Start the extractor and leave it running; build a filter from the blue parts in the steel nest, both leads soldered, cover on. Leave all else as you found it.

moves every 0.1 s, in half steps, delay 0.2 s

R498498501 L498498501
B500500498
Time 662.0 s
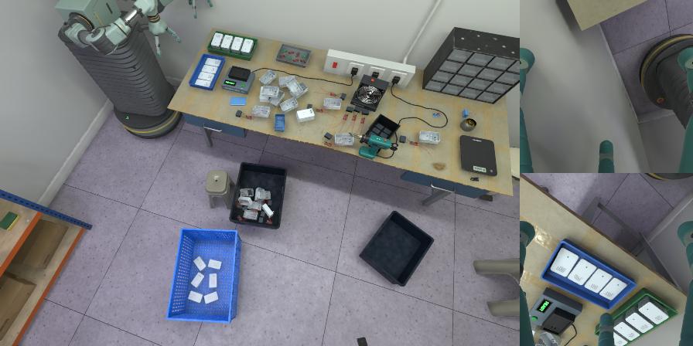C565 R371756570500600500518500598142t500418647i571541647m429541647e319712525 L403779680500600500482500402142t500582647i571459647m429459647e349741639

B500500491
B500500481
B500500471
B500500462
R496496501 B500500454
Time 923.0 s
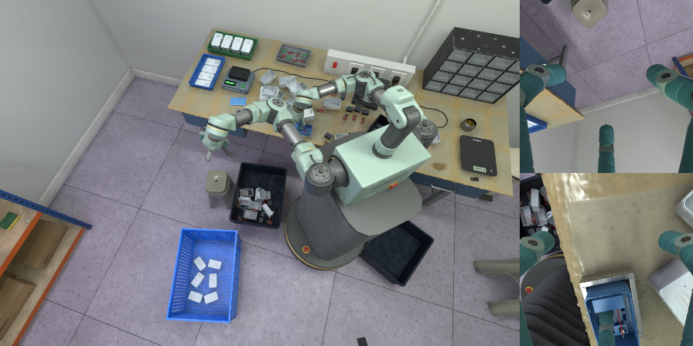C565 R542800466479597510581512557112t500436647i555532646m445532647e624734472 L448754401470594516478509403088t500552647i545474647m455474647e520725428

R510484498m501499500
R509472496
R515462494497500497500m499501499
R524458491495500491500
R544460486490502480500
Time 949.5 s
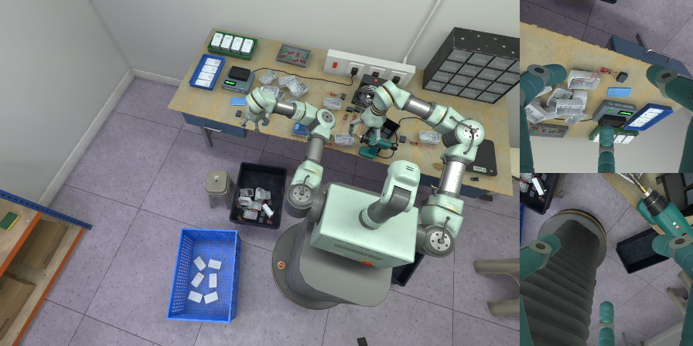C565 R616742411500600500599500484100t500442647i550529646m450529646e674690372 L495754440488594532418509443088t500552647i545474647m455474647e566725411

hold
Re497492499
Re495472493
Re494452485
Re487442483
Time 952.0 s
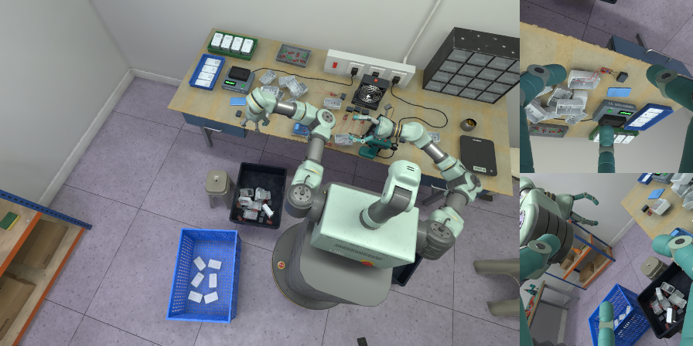C565 R607741422406509533514598514100t500442647i550529646m450529646e704746348 L496754440488594532418509443088t500552647i545474647m455474647e566725411

R541510472522570554500
R549520466512576544500
R555528460505580535500e480576403
R562540455495580526500e487556413
R568556453486582518500e475556416
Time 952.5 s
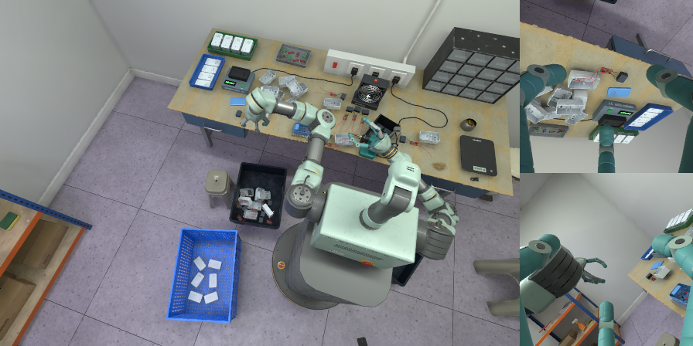C565 R616743418437467570486594532100t500442647i550529646m450529646e696780323 L496754440488594532418509443088t500552647i545474647m455474647e566725411

R573572451477580513500e462558416
R575580448471576509500
R575586448467572508500
R572590454464568507500
R571594462464564507500
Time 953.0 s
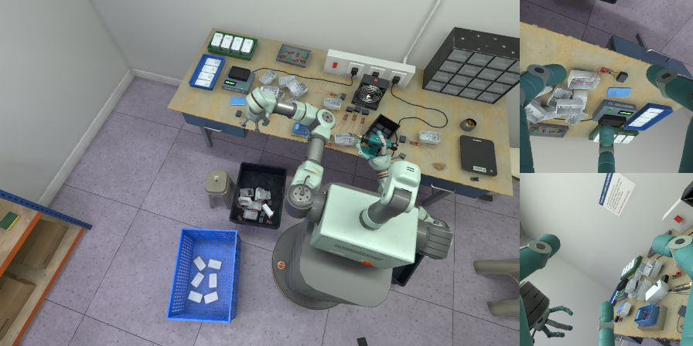C565 R632757409485475596493597524100t500442647i550529646m450529646e689791306 L496754440488594532418509443088t500552647i545474647m455474647e566725411

R569594472464558507500
R561590481467550508500
R555580486471544507500
R541564491476534505500
R529546493482524504500
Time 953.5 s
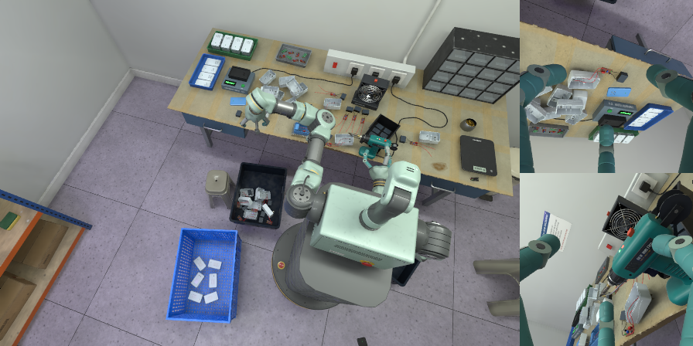C565 R645774404521497598493600505100t500442647i550529646m450529646e677799297 L496754440488594532418509443088t500552647i545474647m455474647e566725411

R518528496
R509512496494508502500
hold
hold
R499498498500500500500
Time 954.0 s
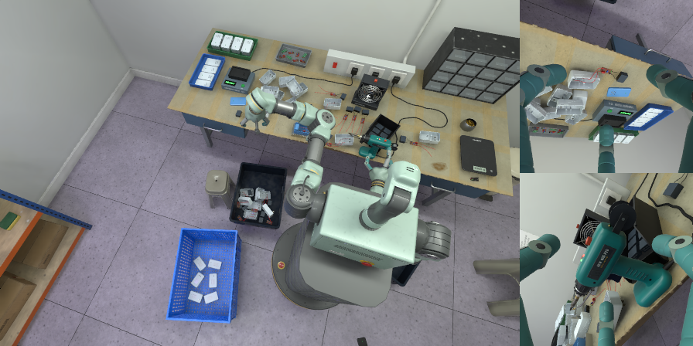C565 R650783403534507594491600496100t500442647i550529646m450529646e670802294 L496754440488594532418509443088t500552647i545474647m455474647e566725411

hold
hold
hold
hold
hold
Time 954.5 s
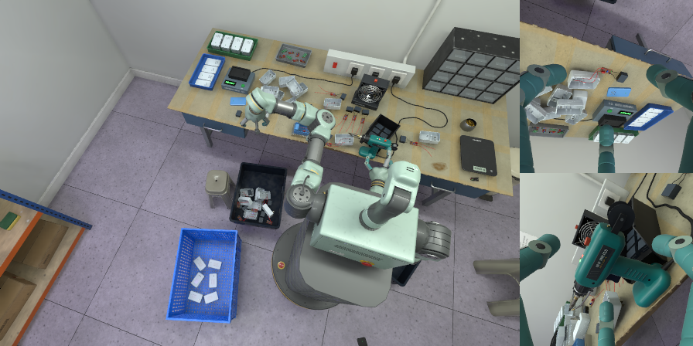C565 R650783403534507594491599496100t500442647i550529646m450529646e669802294 L496754440488594532418509443088t500552647i545474647m455474647e566725411

hold
hold
hold
hold
hold
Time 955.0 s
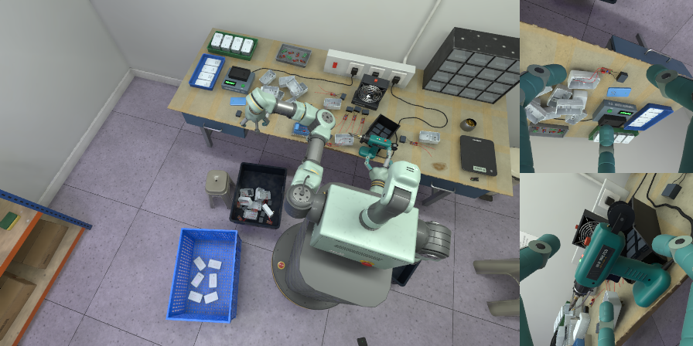C565 R650783403534507594491599496100t500442647i550529646m450529646e669802294 L496754440488594532418509443088t500552647i545474647m455474647e566725411

hold
hold
hold
hold
hold
